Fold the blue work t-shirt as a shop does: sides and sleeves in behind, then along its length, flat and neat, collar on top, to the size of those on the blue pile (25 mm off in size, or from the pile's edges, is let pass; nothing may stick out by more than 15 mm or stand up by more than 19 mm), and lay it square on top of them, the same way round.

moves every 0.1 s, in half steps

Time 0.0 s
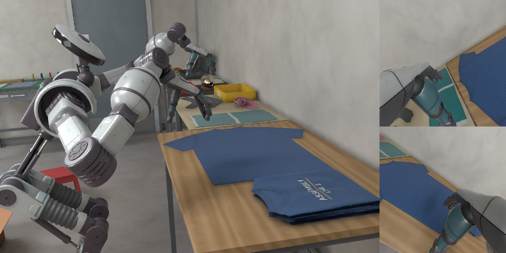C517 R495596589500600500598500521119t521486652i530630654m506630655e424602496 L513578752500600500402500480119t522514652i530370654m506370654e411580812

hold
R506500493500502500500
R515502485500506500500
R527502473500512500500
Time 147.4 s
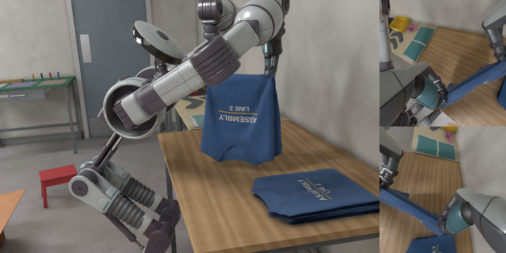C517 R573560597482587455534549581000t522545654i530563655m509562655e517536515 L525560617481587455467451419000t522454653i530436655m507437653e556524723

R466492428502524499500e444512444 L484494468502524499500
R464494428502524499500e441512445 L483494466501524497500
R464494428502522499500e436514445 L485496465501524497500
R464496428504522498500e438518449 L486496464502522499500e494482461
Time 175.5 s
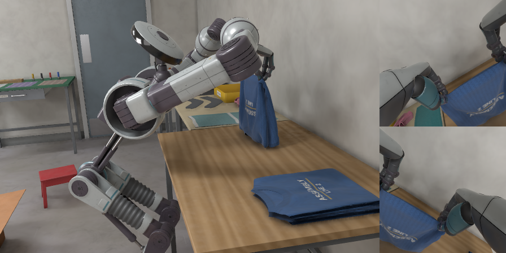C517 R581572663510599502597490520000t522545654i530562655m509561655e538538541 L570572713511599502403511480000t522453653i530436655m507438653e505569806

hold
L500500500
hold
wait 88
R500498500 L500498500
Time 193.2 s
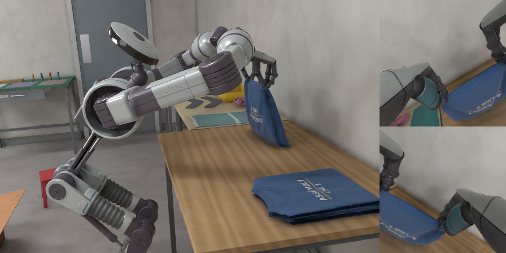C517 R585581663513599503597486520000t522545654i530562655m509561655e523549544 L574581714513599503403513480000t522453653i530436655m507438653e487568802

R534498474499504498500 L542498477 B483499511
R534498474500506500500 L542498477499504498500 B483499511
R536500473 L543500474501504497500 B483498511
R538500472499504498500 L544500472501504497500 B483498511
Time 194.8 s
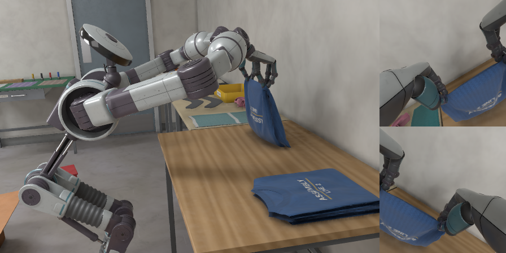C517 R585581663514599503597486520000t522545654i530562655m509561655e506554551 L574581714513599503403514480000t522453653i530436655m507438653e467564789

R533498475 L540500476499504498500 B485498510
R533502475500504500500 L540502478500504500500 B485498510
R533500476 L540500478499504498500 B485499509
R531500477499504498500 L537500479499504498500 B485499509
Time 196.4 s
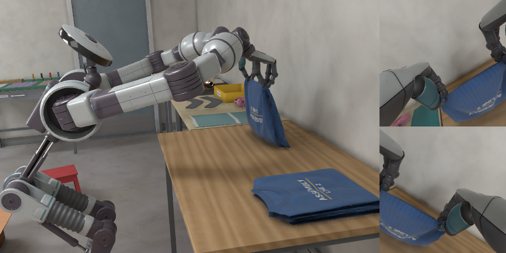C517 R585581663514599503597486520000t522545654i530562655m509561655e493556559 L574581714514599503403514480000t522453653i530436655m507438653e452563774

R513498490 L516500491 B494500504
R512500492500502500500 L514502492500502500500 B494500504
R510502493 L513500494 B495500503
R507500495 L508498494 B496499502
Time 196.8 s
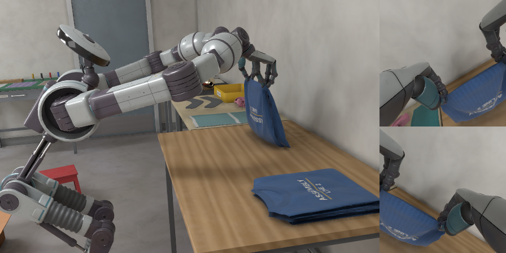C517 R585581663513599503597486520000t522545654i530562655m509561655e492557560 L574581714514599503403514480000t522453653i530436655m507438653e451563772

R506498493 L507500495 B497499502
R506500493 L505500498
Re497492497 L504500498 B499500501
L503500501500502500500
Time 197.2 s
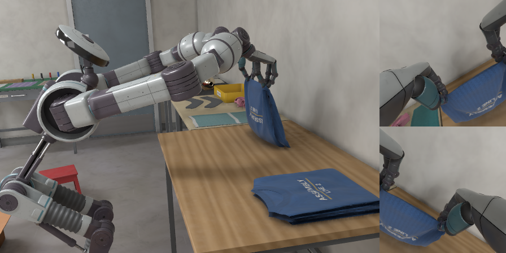C517 R585582663513599503597486520000t522545654i530562655m509561655e491556560 L574581714514599503403514480000t522453653i530436655m507438653e450563771

hold
R500498500
hold
hold
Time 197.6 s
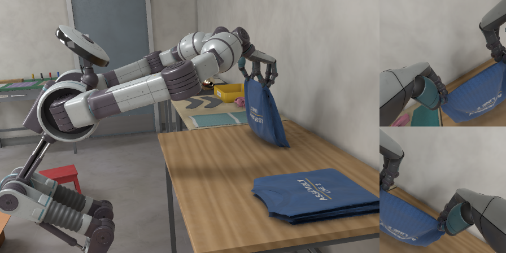C517 R585581663513599503597486520000t522545654i530562655m509561655e491556560 L574581714514599503403514480000t522453653i530436655m507438653e450563771

hold
L500500500
hold
hold
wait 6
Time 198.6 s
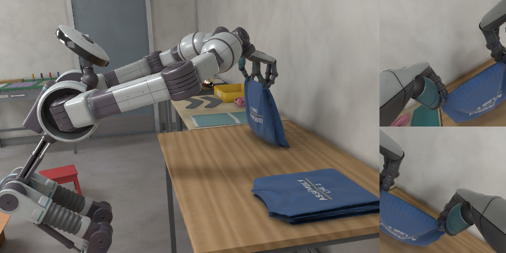C517 R585581663513599503597486520000t522545654i530562655m509561655e491556560 L574581714514599503403514480000t522453653i530436655m507438653e450563771

R496506500 L496506500
R490512498 L488512499499498498500
R483518497501500497500 L481518497
R477522497 L477522497501500497500
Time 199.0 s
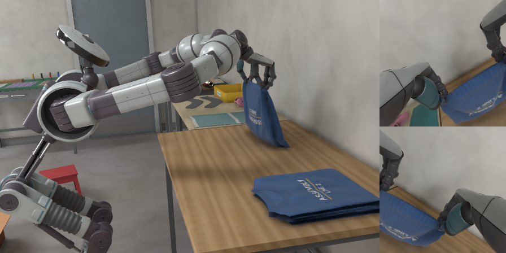C517 R582584663515599503597485520000t522545654i530562655m509561655e491557558 L572584714515599503403515479000t522453653i530436655m507438653e449564773

R470530496501500497500 L471530493
R466536493501500497500 L466536493501500497500
R464542492501500497500 L462540493501500497500
R460544494501500497500e488512464 L459542492500500496500
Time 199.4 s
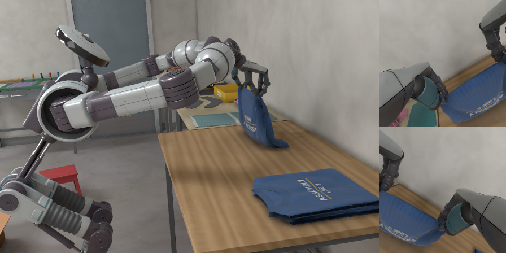C517 R575592661517598504596482520000t522545654i530562655m509561655e490561551 L564592712517598504404518480000t522453653i530436655m507438653e445568779

R459544492500500496500 L457544493500500496500
R457542493500500496500 L457544493500500496500
R457546493501500497500 L459546492501500497500
R459546492501500497500 L459546492501500497500
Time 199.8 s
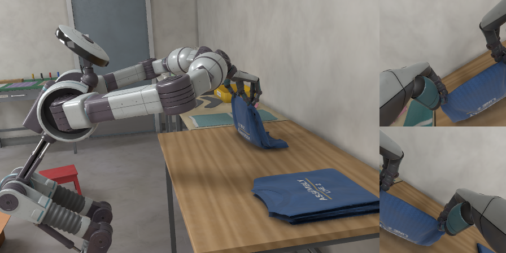C517 R566602659521598504596479520000t522545654i530562655m509561655e487565544 L555601710521598505404522480000t522453653i530436655m507438653e440573785

R459546492500500496500 L459544492500500496500
R459544492502500495500e488514473 L458544494500500496500
R457544493502500495500e489516474 L457544493500500496500e487510510
R457544493500500496500e491520475 L457544493502500495500e478520520
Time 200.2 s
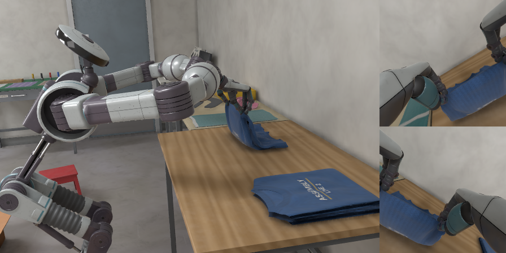C517 R557611658525597506595474520000t522545654i530562655m509561655e485569538 L547611709525597505406526480000t522453653i530436655m507438653e435577789

R459548492500500496500e493526479 L457546493502502495500
R460544494502500495500e492520482 L459544492500502496500
R459546492500500496500 L459544492500500496500
R457544491500500496500 L459544492502500495500
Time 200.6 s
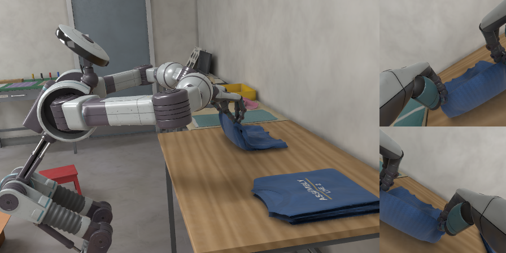C517 R549621656529595506593470519000t522545654i530562655m509561655e484574534 L538621707529595506407530480000t522453653i530436655m507438653e430583793

R457546491500500496500 L457546493502500495500
R459544492500500496500 L459546492500500496500
R460544494500500496500 L459544492500500496500
R459546492500500496500e494522485 L457544493500500496500
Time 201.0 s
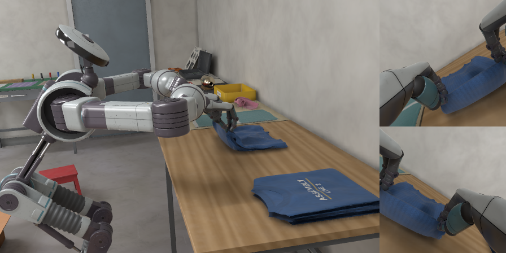C517 R540630654533594507592467519000t522545654i530562655m509561655e482580530 L529630705533594507408534481000t522453653i530436655m507438653e427589796

R458546490500500496500e493520484 L457544493500500496500
R457544491500500496500e494524485 L458544490503500497500
R457544493500500496500e494526487 L458542490503500497500
R457544493500500496500e495524489 L457542491500500496500
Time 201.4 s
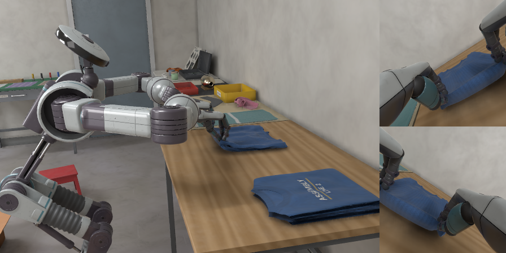C517 R531640652536593508591463519000t522545654i530562655m509561655e481585527 L520639703536593508409537481000t522453653i530436655m507438653e424594798

R459540492500500496500e495526493 L457540493500500496500
R459534492501500497500e494524492 L460536494501500497500
R466530493501500497500e496520495 L466530493501500497500
R473526492e497518497 L473524492
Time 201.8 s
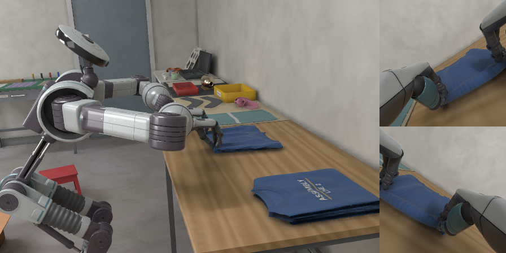C517 R523647651539592508590460519000t522545654i530562655m509561655e480590526 L512647701539592508410540481000t522453653i530436655m507438653e421599799

R479518496499500498500e498512496 L479518496
R486512498e499506498 L484512498
R491506500e501502502 L491506500500500500500
Re501502502 L497504499
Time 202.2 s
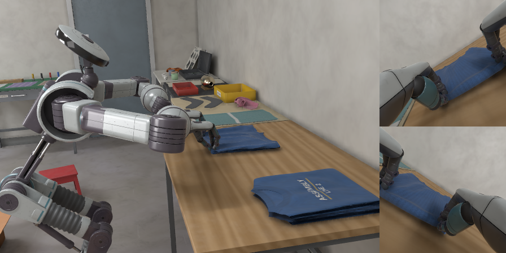C517 R520649650540591508589459519000t522545654i530562655m509561655e479592525 L509649701539592508410540481000t522453653i530436655m507438653e420601799

R500502500
hold
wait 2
R500502500
R500502500502500499500
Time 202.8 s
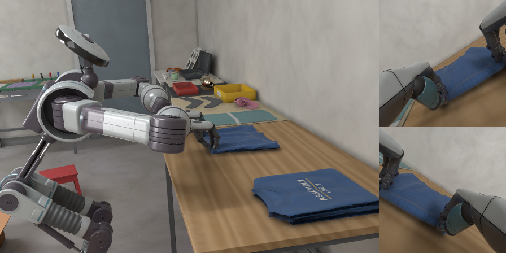C517 R520649650540592508590460519000t522545654i530562655m509561655e479592525 L509649701539592508410540481000t522454653i530436655m507438653e420601799

Rt504534486i499480491m498492495 Lt503470487i499519491m499505497
Rt501513494i500499498m498505498 Lt501489495i500502497m499493500
Rt500494499i500516500m498517500 Lt500508500i500486500m499485501
Rt500488499i501519501m498516500 Lt500514501i500484500m500481502
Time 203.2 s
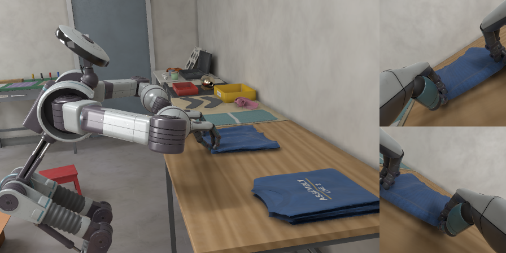C517 R520649650540591509589459519000t521546653i530567655m507567653e479592525 L509649701539592508410540481000t521452652i530432654m506432653e420601799

Rt500485500i500521500m498519501 Lt500517501i500483500m500482501
Rt500490500i500510499m499509500 Lt500510501i500491500m500491501
Rt500497500i500502499m500504500 Lt500503500i500497500m500498500
Lt500499500
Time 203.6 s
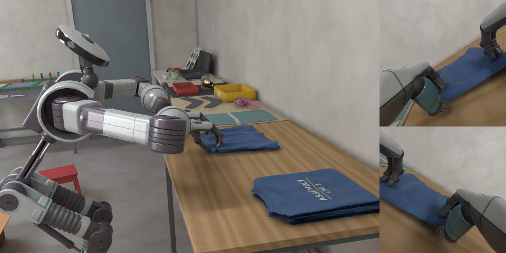C517 R520649650540591509589459519031t521533653i530584654m506583654e479593525 L509649701539592508410540481030t521467653i530417654m506417654e420601799

Ri500498500 Li500501500
R500498500 L500498500
hold
R500498500 L500498500
R500498500 L500498500
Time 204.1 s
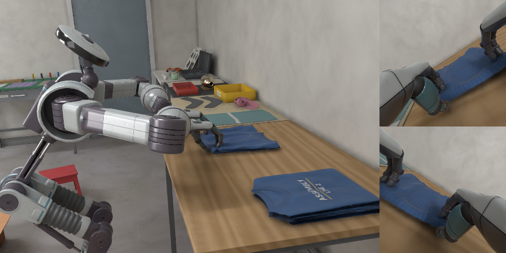C517 R520649650540591509589459519029t521533653i530583654m506583654e479592525 L509648701539592508410540481029t521466653i530418654m506417654e420601799

hold
R500498500 L500498500
R500498500 L500496500
R500498500
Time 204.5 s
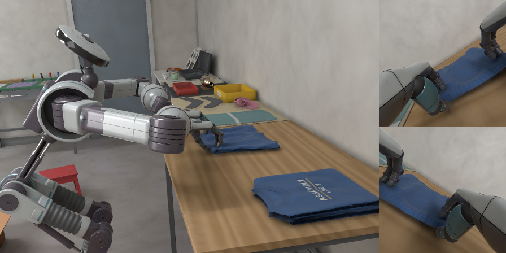C517 R520648650540591509589459519029t521533653i530583654m506583654e479592525 L509648701539592508410540481029t521466653i530418654m506417654e420601799

hold
hold
hold
R500486500499500503500 L501486502
R502470499 L501470502499500503500
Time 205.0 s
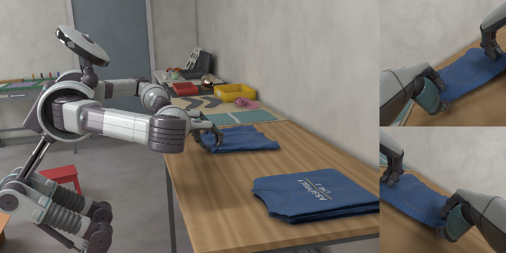C517 R520647650539592508590460519029t521533653i530583654m506583654e479592525 L509647701539592508410540481029t521466653i530418654m506417654e420600799

R502452499498500505500e499464498 L501454502499500507500
R501444497498500510500e498456495 L501446502500500509500
R505448498499500512500e497460497 L504450505498500510500
R512460497497500512500 L512460508497500512500
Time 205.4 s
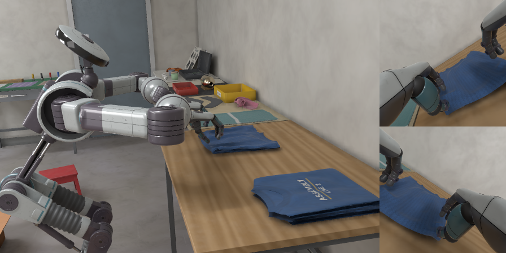C517 R520637650534594507592466519029t521533653i530583654m506583654e479584524 L510637702534594507408535481029t521466653i530418654m506417654e420594800

R530466500497500512500 L528468514498500514500
R548472500498500514500 L544474520498500514500
R564476502498500514500e504476509 L560476526498500514500e512474492
R576478504498500514500e508476514 L572478529498500514500e516474491
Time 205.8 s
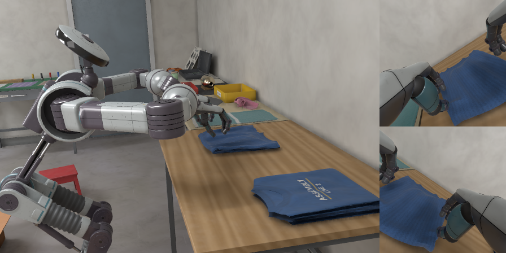C517 R529631650524597505595476520029t521533653i530582654m506583654e479579526 L518631706523597505405524480029t521466653i530418654m506417654e422588799

R585480504498500514500e512480523 L580482532497500512500
R590486502498500514500e515490524 L583486535497500512500
R590488502499500512500e517490528 L583490535497500512500
R587494503499500512500e519492533 L578496533498500514500
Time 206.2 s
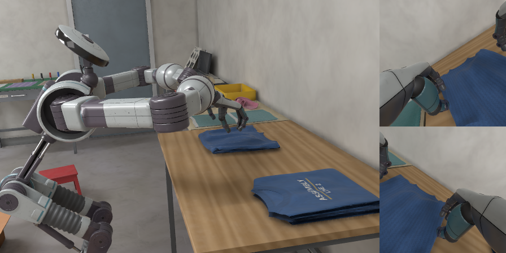C517 R547628650512599503597487521029t521533653i530582654m506583654e482576531 L534628713513599503403513480029t521466653i530418654m506417654e427585795

R580492504499500512500 L574494533499500512500
R572500501499500512500 L568498529498500510500
R571504501498500510500 L565504528498500510500
R572504501498500510500e519496538 L565504528498500510500
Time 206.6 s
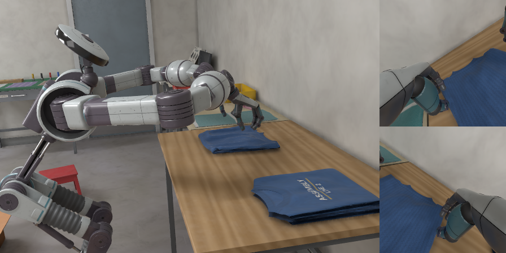C517 R564627651503600501598497521029t521533653i530582654m506583654e487575539 L549627719503600501402503480029t521466653i530418654m506417654e434583790

R571506503498500510500 L566506530498498510500
R571506501498502510500 L566506530498498510500
R571508501498500510500 L565508528498500510500
R571512501498500510500 L565512528498500510500
